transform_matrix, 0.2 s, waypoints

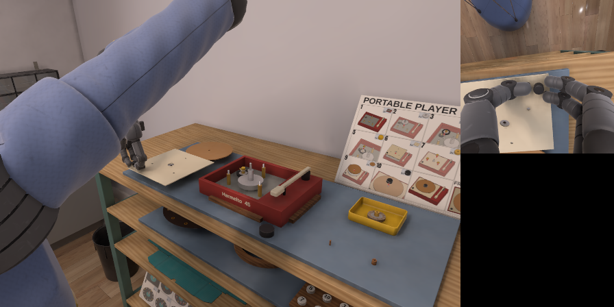R 570 255 50, 0 0 -100, 20 98 0, 20, tips 0 -22 158, 15 21 160, -15 21 160. Base. Camera 29 -657 506, 69 61 -39, 65 -76 -3
matrix: -0.980 0.197 -0.001 0.570 0.197 0.980 -0.002 0.255 0.000 -0.002 -1.000 0.050; gripper: 0.020; thumb: 0.000 -0.022 0.158; index: 0.015 0.021 0.160; middle: -0.015 0.021 0.160
base: 0.000 0.000 0.000

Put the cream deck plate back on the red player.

matrix: -0.980 0.197 -0.001 0.570 0.197 0.980 -0.002 0.254 0.000 -0.002 -1.000 0.049; gripper: 0.014; thumb: 0.000 -0.019 0.158; index: 0.015 0.017 0.160; middle: -0.015 0.017 0.160
